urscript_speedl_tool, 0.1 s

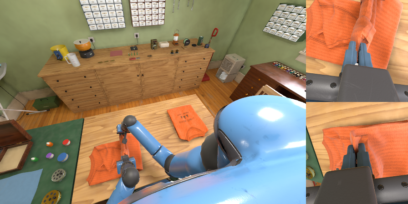R -229 744 365, -43 89 13, 88 38 29, 7. L -181 742 196, -37 76 53, 92 22 33, 7. Base. Head -29 49. Camera 935, 0 75 67, 100 0 0

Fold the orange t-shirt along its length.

speedl(in_tool([-0.001, -0.019, 0.011, -0.11, -0.02, -0.01]), a=5) # right
rq_move(243) # right
speedl(in_tool([-0.002, -0.030, 0.014, -0.09, -0.02, -0.06]), a=5) # left
rq_move(244) # left
set_base([0.000, 0.000, 0.00])
set_head([0.00, 0.00])
